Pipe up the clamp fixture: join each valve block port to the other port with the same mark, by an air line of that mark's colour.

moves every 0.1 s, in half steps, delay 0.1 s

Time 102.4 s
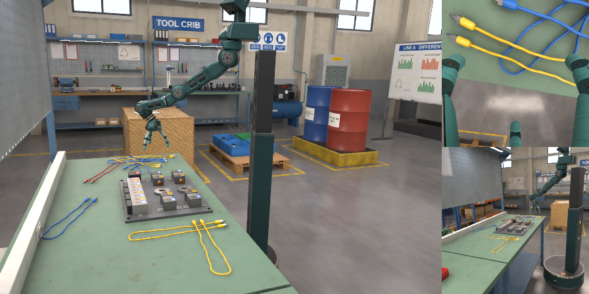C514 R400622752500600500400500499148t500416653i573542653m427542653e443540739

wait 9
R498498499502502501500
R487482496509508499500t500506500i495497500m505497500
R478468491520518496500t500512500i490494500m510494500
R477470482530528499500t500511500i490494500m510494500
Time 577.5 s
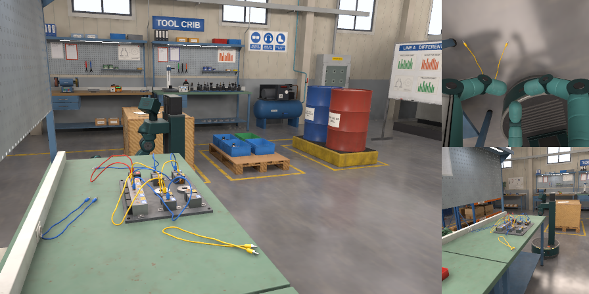C514 R274728806500600500544500590027t500478637i519511637m481511636e325719836

R500540500e500542500
R500542500e500542500
R500544500e502542501
R500542500e500540500
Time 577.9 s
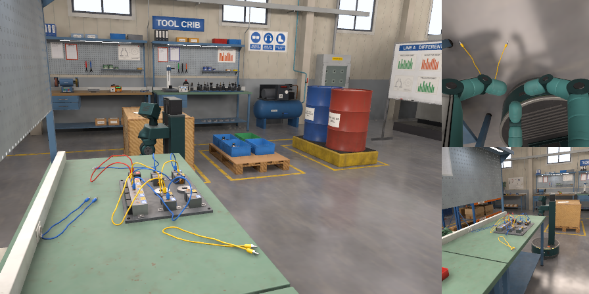C514 R274737806500600500544500590027t500478637i519511637m481511636e325728836

R500540500e500540500
R500540500e500540500
R500540500e500540500
R500540500e500540500
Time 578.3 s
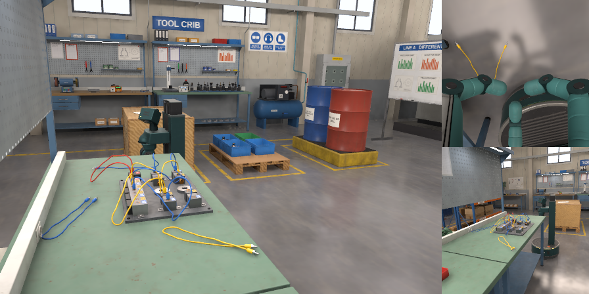C514 R274747806500600500544500590027t500478637i519511637m481511636e325737836

R500538500e498540499
R500538500e498540499
R500540500e500540500
R500540500e500540500
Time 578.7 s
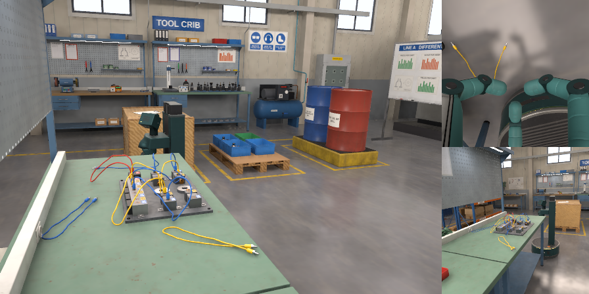C514 R274755806500600500544500590027t500478637i519511637m481511636e325746836

R500540500e500540500
R500540500e500540500
R500538500e498540499
R500532500e494538498
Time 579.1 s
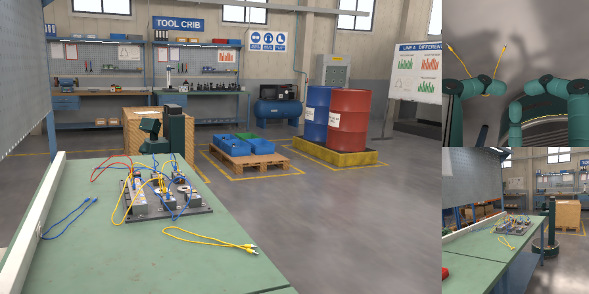C514 R274764806500600500544500590027t500478637i519511637m481511636e325755836

R500524500e492530497
R500516500e496520499
R500508500
R500504500
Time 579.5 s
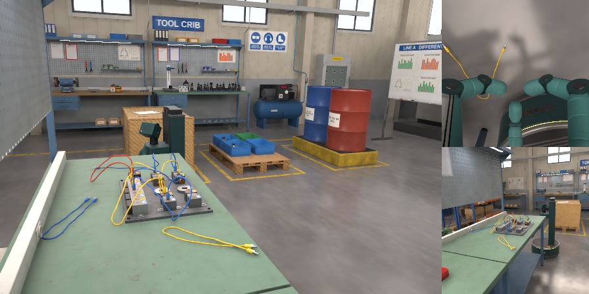C514 R274770806500600500544500590027t500478637i519511637m481511636e323762835

hold
hold
hold
R504532495
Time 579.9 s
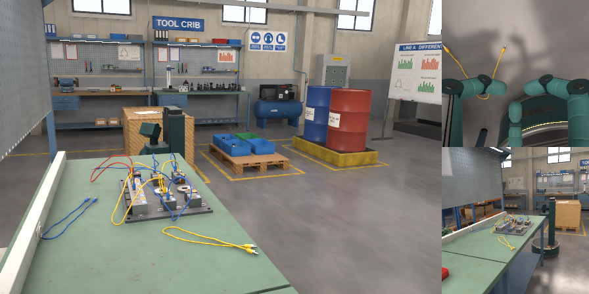C514 R274770806500600500544500590027t500478637i519511637m481511636e324762836

R506568489501498498500
R506598483501496498500
R507614479498496499500
R509624480498496499500
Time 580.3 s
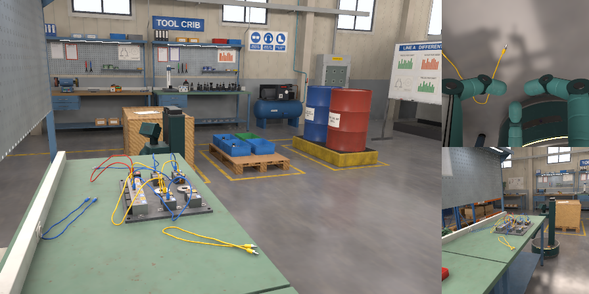C514 R276786804501600501542499591027t500478637i519511637m481511636e331766837

R511624480500496500500
R511624480500496500500
R509624480
R509624478499498502500
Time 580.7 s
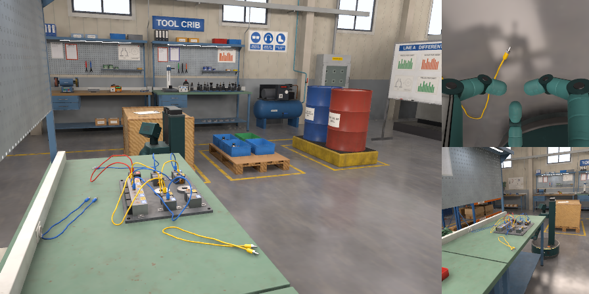C514 R278814799503600501540498592027t500478637i519511637m481511636e342771839

R509620480499496504500
R505590485
R503546492
hold
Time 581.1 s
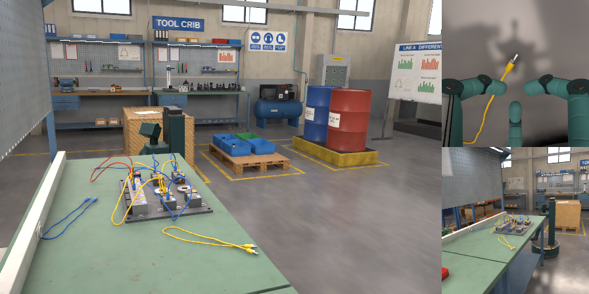C514 R279836796502600501538499593027t500478637i519511637m481511636e345772839

hold
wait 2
R500502500
Re500492500
Re500480500
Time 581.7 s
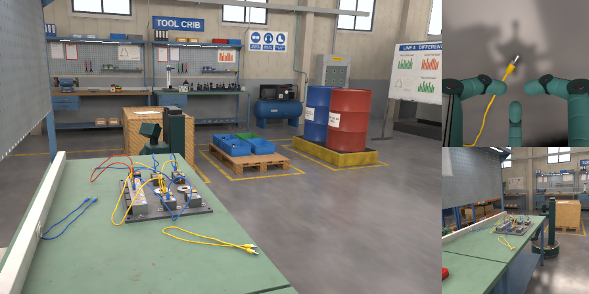C514 R279836796501600500538499593027t500478637i519511637m481511636e345772839

Re498470499
Re496466499
Re494464498
Re494464498
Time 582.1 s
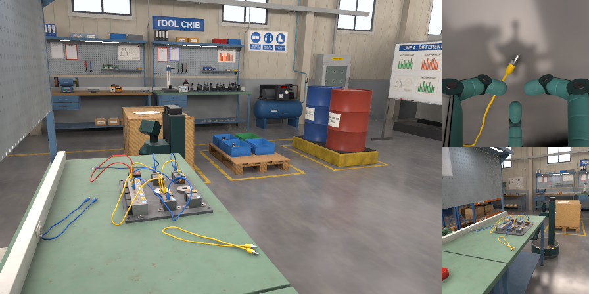C514 R279836796501600500538499592027t500478637i519511637m481511636e344766839

Re494468498
R500498500e496476499
Re498486499
hold
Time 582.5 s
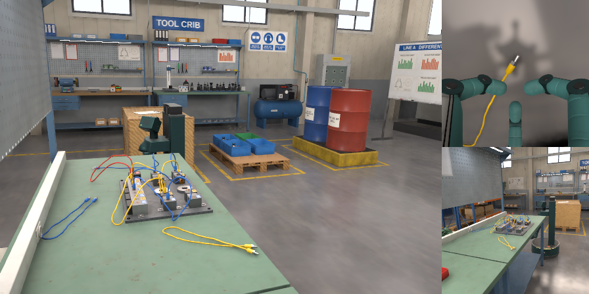C514 R279836796501600500538499592027t500478637i519511637m481511636e343760838

hold
R500500500
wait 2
R492532497499502502500
R485562495499504502500
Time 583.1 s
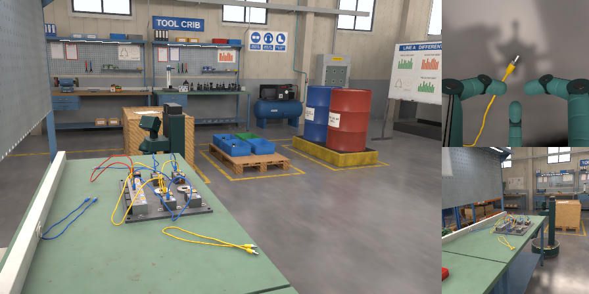C514 R279836796501600500538499593027t500478637i519511637m481511636e343759838

R489564496499504502500
R494548498
R498534499
R498520499
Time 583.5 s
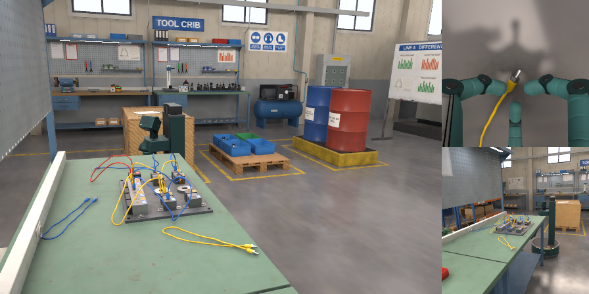C514 R277849795500600500540500592027t500478637i519511637m481511636e335755834

R500510500
hold
hold
hold
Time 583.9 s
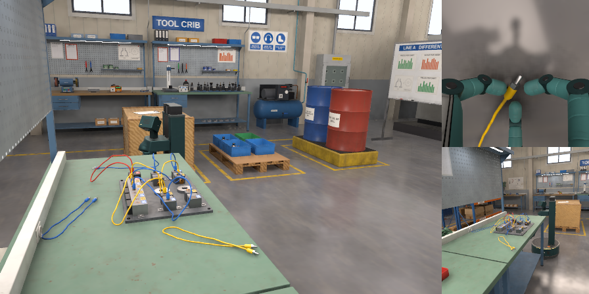C514 R277852795500600500540500592027t500478637i519511637m481511636e332754833

hold
R500502500
R500504500
R500504500
R500504500
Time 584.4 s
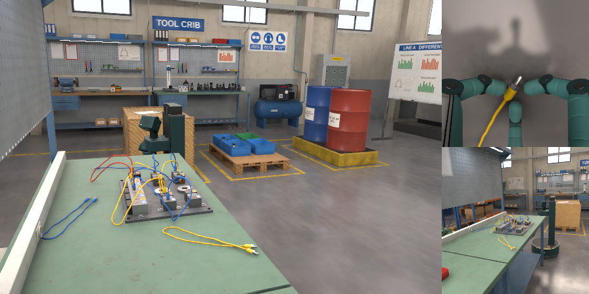C514 R277852795500600500540500592027t500478637i519511637m481511636e331753833

R498504499
R500504500
R500504500
R500504500
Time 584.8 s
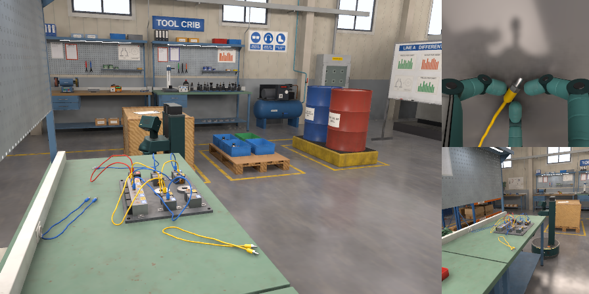C514 R277853795500600500540500592027t500478637i519511637m481511636e330753832

hold
R500500500
hold
hold
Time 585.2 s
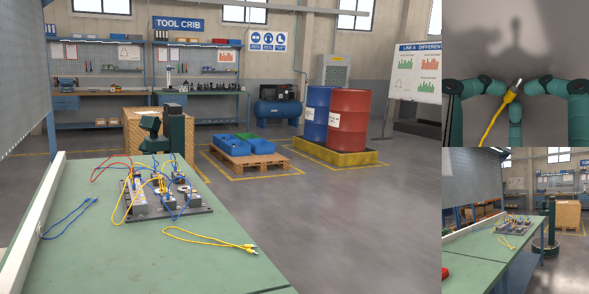C514 R277853795500600500540500592027t500478636i519511636m481511636e329752832

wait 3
R502500501501500498500t500503500i498499500m502499500
R501498503t500505500i496498500m504498500
Rt500505500i496497500m504498500
Rt500504500i496497500m504498500
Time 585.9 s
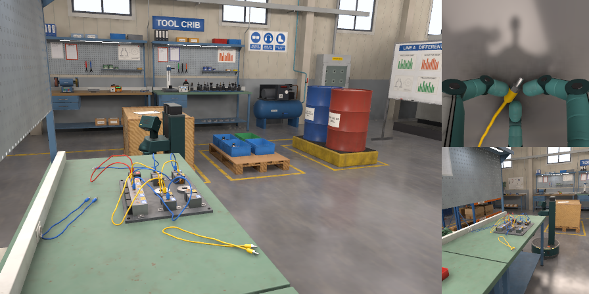C514 R277853795500600500540500592022t500482636i517510637m483510636e329752832

Rt500504500i496497500m504498500
Rt500499500i499500500m501500500
R501496498t500502497i495497496m505497496
R501488498t500506495i490494492m509495493
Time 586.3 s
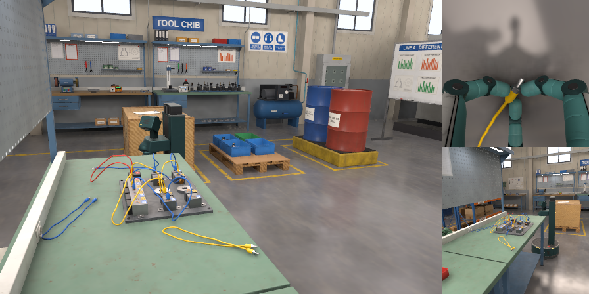C514 R277853795501600500540500592018t500483637i515509637m485508637e330752832

R500474500t500510493i487493490m512493491
R500464500i490494492m509495493
R500474500i491494493m508495494
Ri492494494m507495495
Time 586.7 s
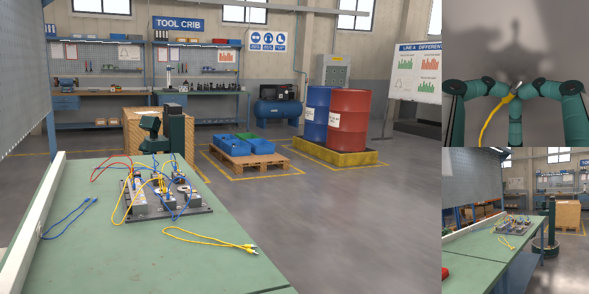C514 R277847795500600500540500592012t500482636i511507634m490506634e335756835

Ri492494494m507495495
hold
Rt500511494i492494494m506495494
Ri492494494m506495494
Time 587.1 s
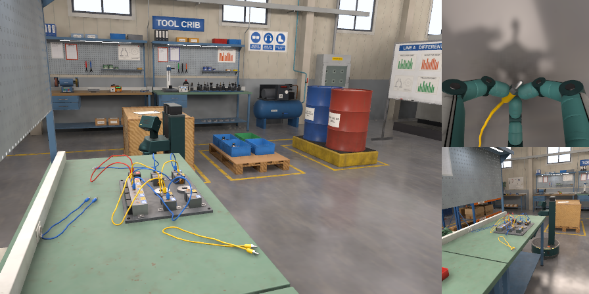C514 R277847795501600500540500592012t500482636i511506635m490506635e336756835

R500496500i492493494m506495494
R500490500i493493494m506494495e500490500
R500482500i493493493m506494494e498478499
R500476500t500511493i493493493m506494494e498472499
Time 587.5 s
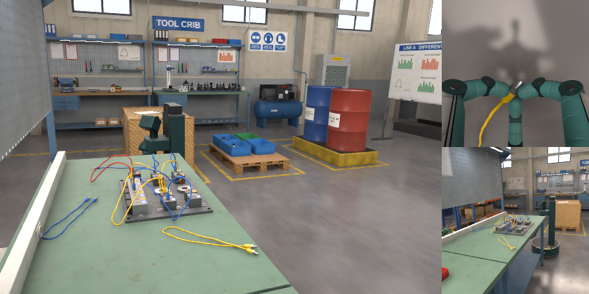C514 R277845795501600500540500592012t500482636i511506635m490506635e336755835

R500470500i493493494m506494494e498468499
R500464500i493492494m505494494e498462499
R500458500i493492494m505494494e500460500
R500452500i494492494m505493494e504462501
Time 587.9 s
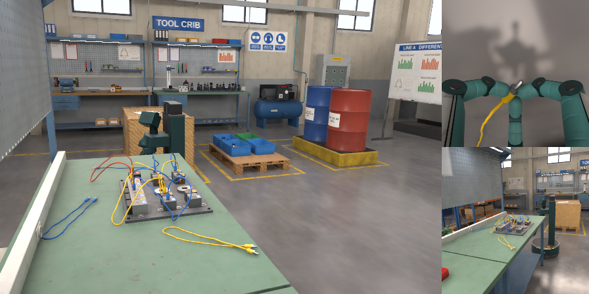C514 R277838795501600500540500592012t500482636i511506635m490506635e336748835

R500450500i494492494m505493494e508462503
R500454500i494492494m505493494e504462501
R502460501i494491494m505493494e500460500
R500458500i494491494m505493494e500460500
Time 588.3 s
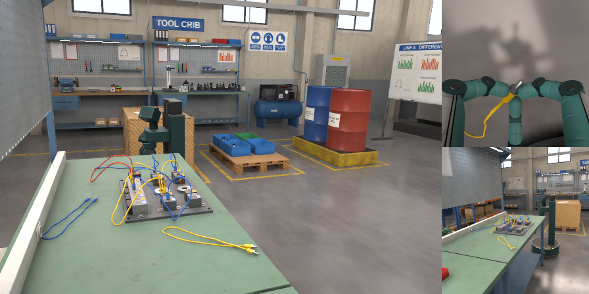C514 R277827795500600500540500592012t500482636i511506635m490506635e337740835

R500458500i494491494m504493495e502460501
R500462500i494491494m504493495e500460500
R500462500i495491494m504493495e500460500
R500460500i495491494m504493495e500460500
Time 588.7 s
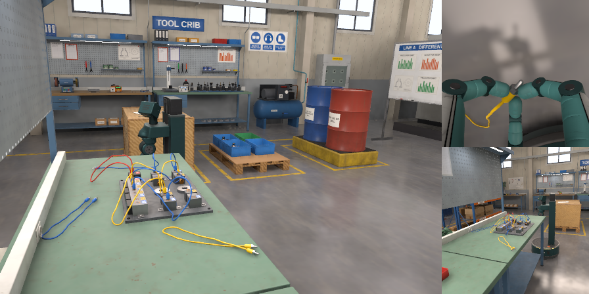C514 R277818795500600500540500592012t500482636i511506635m490506635e337731835

R500458500i495491494m504493495e500460500
R500460500i495491495m504493495e500458500
R500460500i495491495m503493495e500460500
R500460500i495491494m503493495e500460500
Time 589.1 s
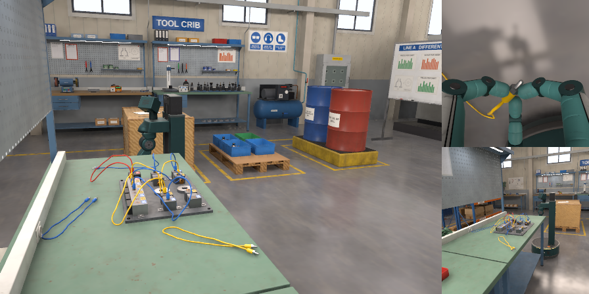C514 R277809795500600500540500592012t500482636i511506635m490506635e337722836

R500460500t500512492i495491494m503492495e500460500
R500460500i496491494m503492495e498460499
R500462500i496490494m503492495e498460499
R500462500i496490494m503492495e498460499
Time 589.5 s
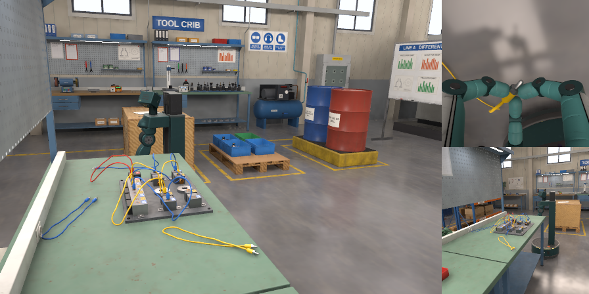C514 R277801795501600500540500592011t500483636i511506635m490506635e337713836

R500460500i496490495m503492496e498460499
R500458500i496490495m502492496e500460500
R500458500i496490495m502492496e500460500
R500462500i496490494m502492495e500460500
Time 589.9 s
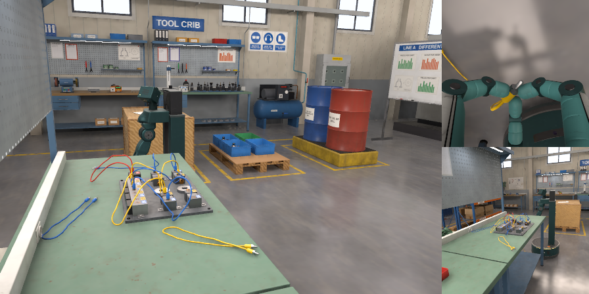C514 R277792795500600500540500592011t500483636i511506635m490506635e337704835

R500462500i496490494m502492495e498460499
R500460500i496491495m502492496e500460500
R500460500i496491495m502492495e500460500
R500460500i496491495m502491495e500460500
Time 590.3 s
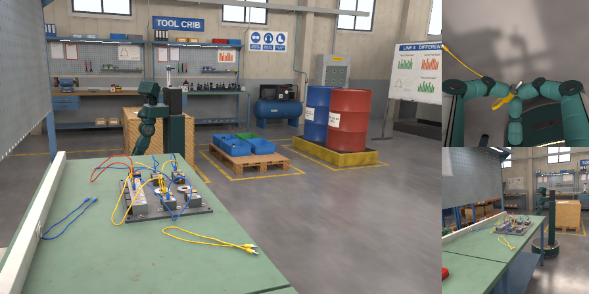C514 R277783795500600500540500592011t500483636i511506635m490506635e337695835

R500458500i496491495m502491495e502460501
R500458500i496491495m502491495e502460501
R500460500i496491495m502491495e500460500
R500462500i496491495m502491495e498460499
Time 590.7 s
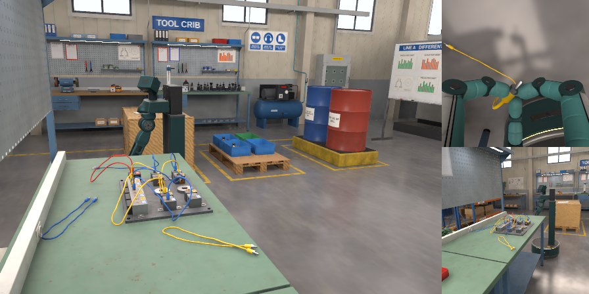C514 R277774795500600500540500592011t500483636i511506635m490506635e337687836

R500460500i496491495m502491495e500460500
R500462500i496491495m502491495e498460499
R500462500i496491495m502491495e500460500
R500460500i496491495m502491495e500460500
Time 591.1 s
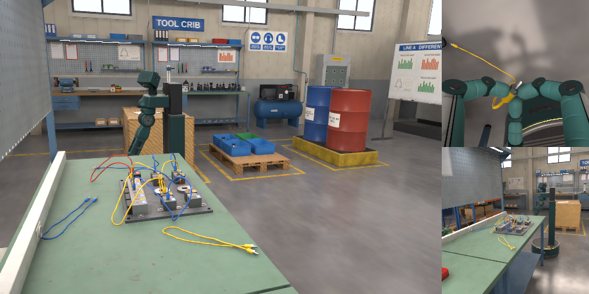C514 R277766795500600500540500592011t500483636i511506635m490506635e337678835

R500458500i496491495m502491495e500460500
R500460500i496491495m502491495e500460500
R500464500i496491495m502491495e498460499
R500470500i496491495m502491495e494458498
